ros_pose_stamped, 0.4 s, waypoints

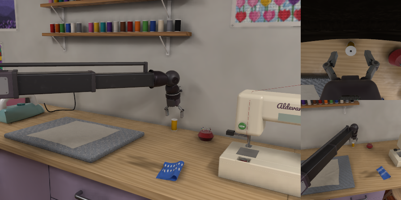R 880 -575 932, 26 1 -97, 4 -100 0, 64. Camera -288 -1107 1264, 85 49 -20, 50 -87 2
pose: {position: {x: 0.8799, y: -0.5754, z: 0.9324}, orientation: {x: -0.991, y: -0.022, z: -0.131, w: 0.001}}
gripper: {position: 0.0640}

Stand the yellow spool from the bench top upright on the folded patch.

pose: {position: {x: 0.8799, y: -0.5754, z: 0.8884}, orientation: {x: -0.991, y: -0.022, z: -0.131, w: 0.001}}
gripper: {position: 0.0632}
